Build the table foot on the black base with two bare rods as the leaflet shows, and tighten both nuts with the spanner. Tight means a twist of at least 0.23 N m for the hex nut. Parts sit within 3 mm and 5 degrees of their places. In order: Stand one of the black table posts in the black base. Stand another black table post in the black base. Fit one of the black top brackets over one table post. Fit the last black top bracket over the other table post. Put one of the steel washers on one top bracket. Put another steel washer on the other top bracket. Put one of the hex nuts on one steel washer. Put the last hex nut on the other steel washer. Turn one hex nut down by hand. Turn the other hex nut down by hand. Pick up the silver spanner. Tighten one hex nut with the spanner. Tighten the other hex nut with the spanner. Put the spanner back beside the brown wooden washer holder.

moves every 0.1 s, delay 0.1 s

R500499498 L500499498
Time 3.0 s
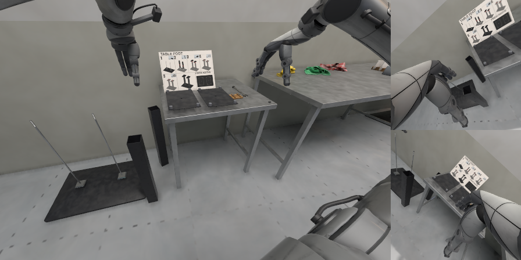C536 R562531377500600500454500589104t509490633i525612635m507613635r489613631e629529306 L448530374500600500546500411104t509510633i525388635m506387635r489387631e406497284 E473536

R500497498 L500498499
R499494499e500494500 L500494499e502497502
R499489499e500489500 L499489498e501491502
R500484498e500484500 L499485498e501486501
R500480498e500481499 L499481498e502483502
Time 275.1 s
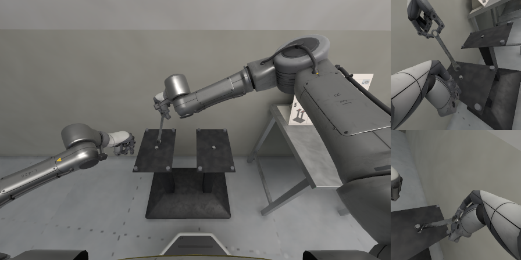C548 R462611379496600504434494575008t517534622i518568623m507548568r489547560e561533336 L424637342500600500443500418000t522453587i519449634m506453580r489457572e353584254 E500548

R552500504t499519493e540496494
R551500503t499519493e538495492
R550499502t499519493e537493490
R550499502t499519493
R550498503t499519493
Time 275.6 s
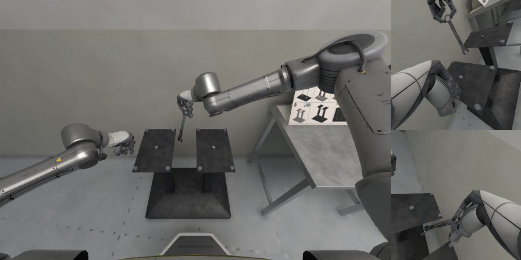C548 R488611382496600504435494575008t517534622i518568623m507548568r489547560e584531332 L423636342500600500443500418000t522453587i519449634m506453580r489457572e352584253 E500548

R550499502t499519493
R550500502t499519493
R550499503t499519493e530490483
R549498503t499519493e526488483
R547498502t499519493e524489483
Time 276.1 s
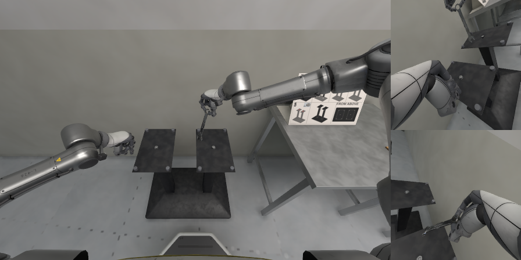C548 R515611384496600504435494575008t517534622i518568623m507548568r489547560e603528323 L423636342500600500443500418000t522453587i519449634m506453580r489457572e352584253 E500548

R544499502t499519493e521491484
R535499501t499519493e514491488
R526499501t499519493e508492492
R514499500t499519493e504496496
R505499500t499519493e499497500
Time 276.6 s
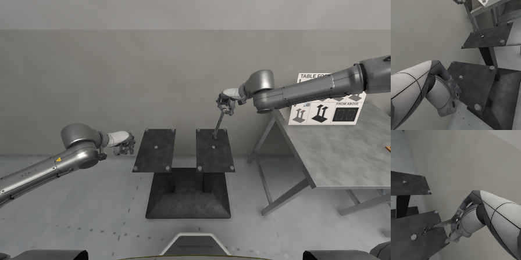C548 R533611385496600504435494576008t517534622i518568623m507548568r489547560e614523315 L423636342500600500443500418000t522453587i519449634m506453580r489457572e352584253 E500548

R501499499t499519493
Rt499519493
Rt499519493
R500506498t499519493
R500518498t499519493
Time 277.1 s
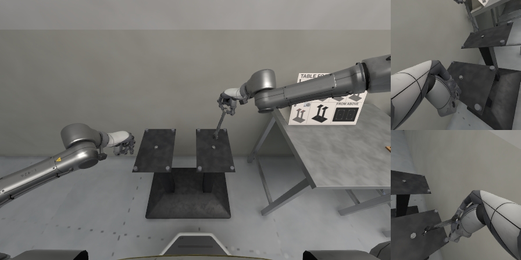C548 R534611386496600504435495576008t517534622i518568623m507548568r489547560e615522314 L423636342500600500443500418000t522453587i519449634m506453580r489457572e352584253 E500548

R507524505t499519493
R516524513t499519493
R523520520t499519493
R527518523t499519493
R527521524t499519493
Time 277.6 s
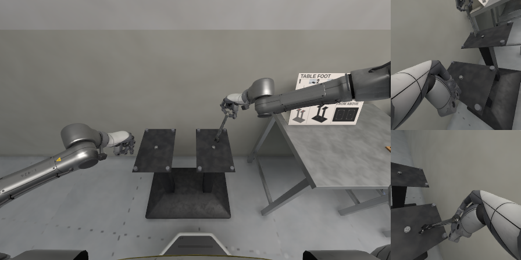C548 R541622393496600504435495575008t517534621i518568623m507548568r489547560e614530316 L423636342500600500443500418000t522453587i519449634m506453580r489457572e352584254 E500548

R527525524t499518494
R525525523t499519493
R524526521t499519493
R522528519t499519493
R519530517t499519493e476523515
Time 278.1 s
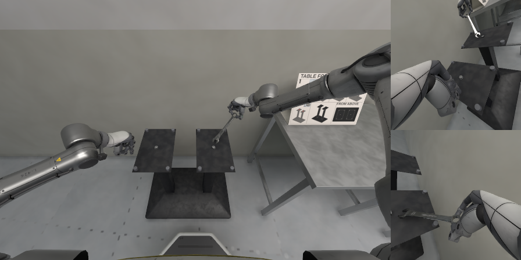C548 R554637405496600503434495575008t517534622i518567623m507548568r489547560e603530323 L423636342500600500443500418000t522453587i519449634m506453580r489457572e352584253 E500548

R517534515t499519493i503483492e481534512
R516537512t499519493e485540508 Le501501502
R512538509t499519493e490546504
R509539506t499518493e492549500
R506533504t499518493e493545498
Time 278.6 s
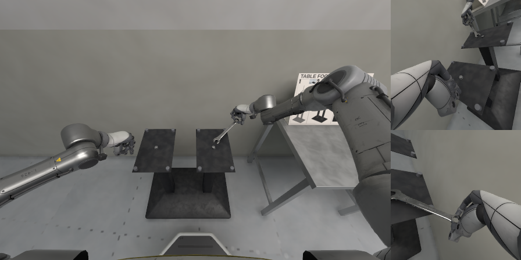C548 R562656413496600503434495575007t517534622i518567623m507548568r489547560e594547329 L423636342500600500443500418000t522453587i519449634m506453580r489457572e352584253 E500548

R504525502t499518493e494536497
R502515500t499518493
R501505499t499518494
Rt499518494
Rt499518494
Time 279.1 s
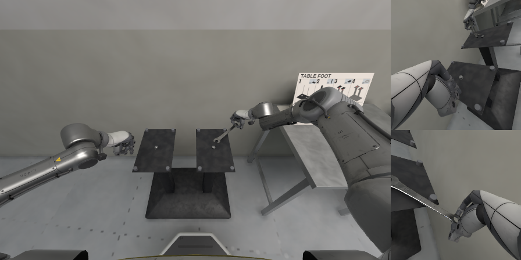C548 R563666414496600503434495575007t517535622i518567623m507548568r489547560e591561328 L423636342500600500443500418000t522453587i519449634m506453580r489457572e352584253 E500548

Rt499518493
Rt499518493
R499500497t499518493
R497503492500499500500t499518493
R494505487500498500500t499518493e508507495
R493507486t499519493
R495507489t499519493
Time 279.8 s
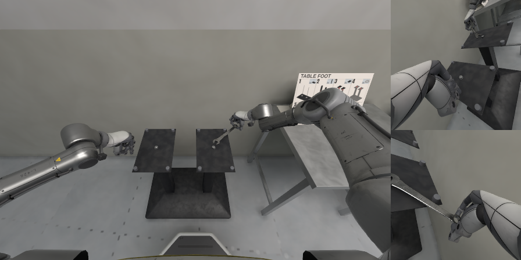C548 R562668411496600503433495574008t517534622i518568623m507548568r489547560e594562326 L423636342500600500443500418000t522453587i519449634m506453580r489457572e352584253 E500548

R497504493t499519493
Rt499519493
Rt499519493
Rt499518493
R498499500500498500500t499518493
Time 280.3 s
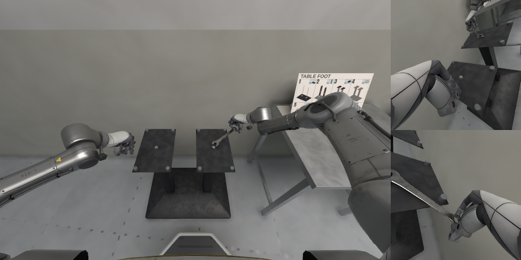C548 R561670409496600503433495574008t517534621i518568623m507548568r489547560e596564325 L423637342500600500443500418000t522453587i519449634m506453580r489457572e352584253 E500548

R491500503500494500500t499518493
R486500505500492500500t499519494
R489499503501494500500t499519494e486510504
R495499500501497500500t499519494e496508499
R500500496500500500500t499519493e501505499
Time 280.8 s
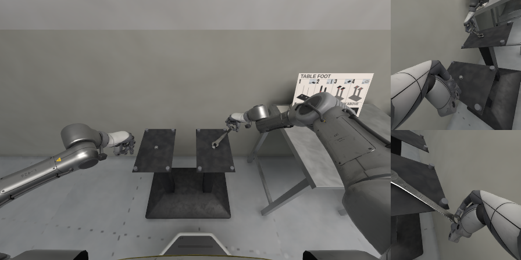C548 R556670411496600503427495568008t517534622i518568623m507548568r489547560e590565327 L423637342500600500443500418000t522453587i519449634m506453580r489457572e352584253 E500548

R503500493500502500500t499519493
R505500491500504500500t499519493
R506500489500505500500t499519493
R506500489500506500500t499519493
R505499489500505500500t499519493
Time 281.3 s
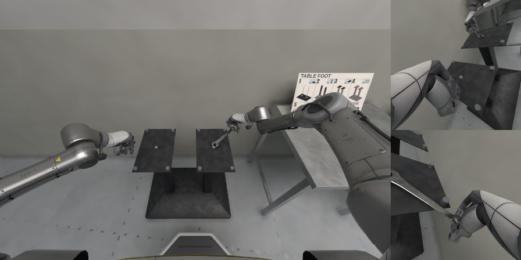C548 R558669408496600503430495571008t517534621i518568623m507548568r489547560e596564325 L423636342500600500443500418000t522453587i519449634m506453580r489457572e352584253 E500548

R503499491500504500500t499519493
R499499494t499519493
R494499499500498500500t499519493
R492499501500496500500t499519493
R493499500500497500500t499519493
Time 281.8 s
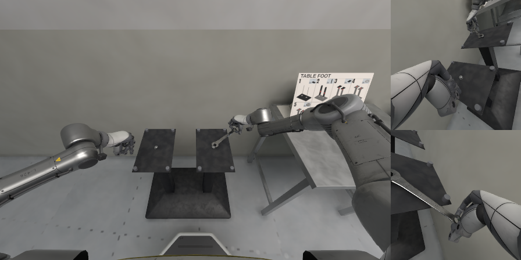C548 R560669406496600503433495574008t517534621i518568623m507548568r489547560e599564323 L423636342500600500443500418000t522453587i519449634m506453580r489457572e352584253 E500548

Rt499519493
Rt499519493
Rt499519493
R499500498t499519494
R502500502t499519494i504482491
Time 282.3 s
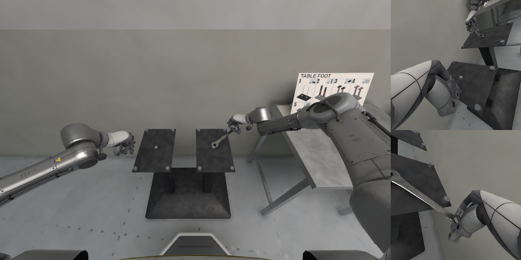C548 R559669407496600503432495573008t517534621i518568623m507548568r489547560e598563324 L423636342500600500443500418000t522453587i519449634m506453580r489457572e352584253 E500548

R504500505t499519493
Rt498519493
Rt498518493
R501499499t499518494i501482491
Rt499518494
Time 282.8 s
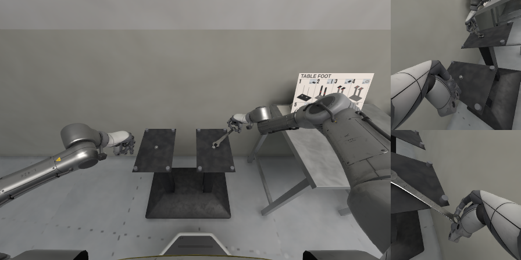C548 R560670409496600503432495573008t517534621i521568623m507548568r489547560e596564325 L423636342500600500443500418000t522453587i519449634m506453580r489457572e352584253 E500548

R501498500t499518494
R502496503t499518494
R505494504500502500500t499519494
R512493498500506500500t499519493
R518495488500511500500t499519493
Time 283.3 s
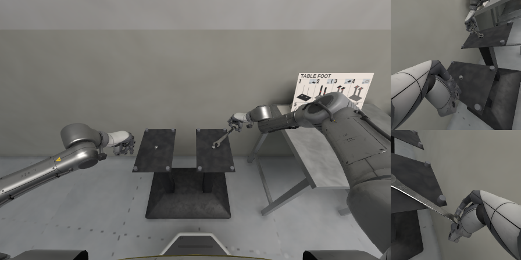C548 R561668410496600503432495574008t517534622i519568623m507548568r489547560e595563326 L423636342500600500443500418000t522453587i519449634m506453580r489457572e352584253 E500548

R522498476500516500500t499519493
R523498469500519500500t499519493
R522498466500520500500t499519493
R520498464501521500500t499519493
R517499463501521500500t499519493
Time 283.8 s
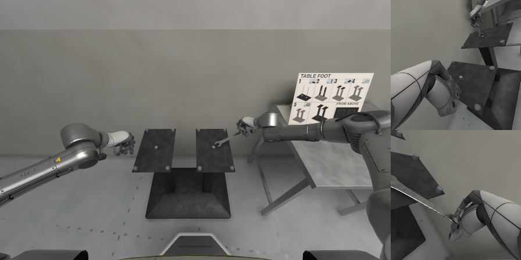C548 R571667398498600503457496590008t517534622i519568623m507548568r489547560e618568310 L423636342500600500443500418000t522453587i519449634m506453580r489457572e352584253 E500548

R514500462500520500500t499519493
R510500461500520500500t499519493
R506500461500520501500t500519494
R503501464500518501500t500519494e509511479
R501501472500514500500t500519493e505506487
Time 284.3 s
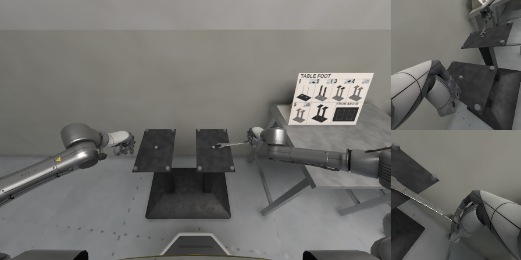C548 R579666379499600505495495600008t517534622i519568623m507548568r489547560e633579289 L423636342500600500443500418000t522453587i519449634m506453580r489457572e352584254 E500548

R500501484t500519493
R499501495499502500500t500519493
Rt500519493
R499500499t500519493
Rt500519493
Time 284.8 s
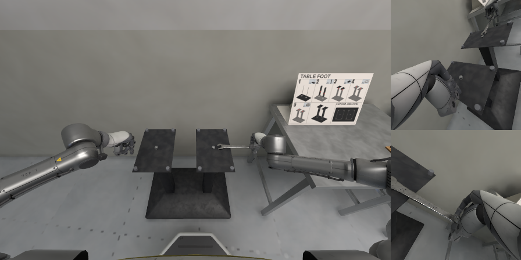C548 R580667371499600505509495600008t517534622i519568623m507548568r489547560e634581285 L423637343500600500443500418000t522453587i519449634m506453580r489457572e352584254 E500548

Rt500519493
R499500499t500519493
R499500499t500519494
Rt500519494
Rt500519493
Rt500519493
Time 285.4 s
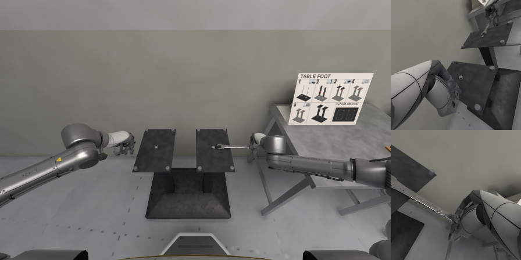C548 R579667371499600505508495600008t517534622i519568623m507548568r489547560e634581285 L423637342500600500443500418000t522453587i519449634m506453580r489457572e352584254 E500548

Rt500519493
R498502499t500519493
R496507498500501500500t500519493
R494508498t501519493
R493506498t501519493
R494503498t501519493
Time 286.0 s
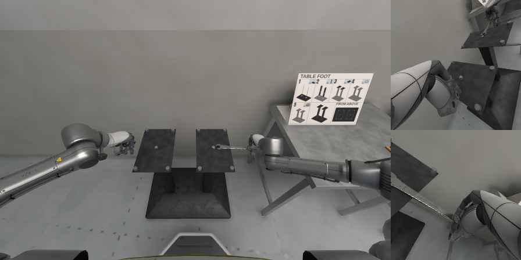C548 R577670371499600505509495599008t517534622i519568623m507548568r489547560e633583285 L423637342500600500443500418000t522453587i519449634m506453580r489457572e352584254 E500548

Rt501519494
Rt501518494
Rt501519494
Rt501519493
Rt501519493
Rt501519493
